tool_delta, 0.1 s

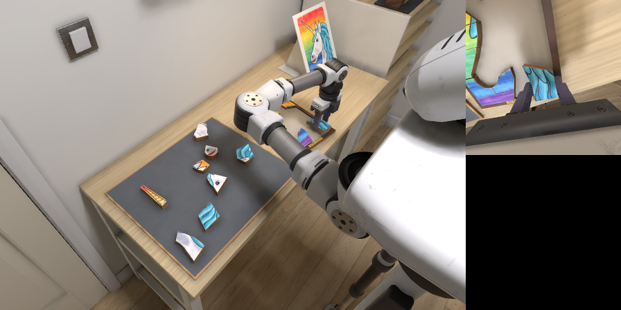R 331 798 884, 0 100 0, 77 0 64, 44. Base. Camera 842, 0 74 67, 100 0 0

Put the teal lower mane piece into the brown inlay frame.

R501502500500500501490 B500500500
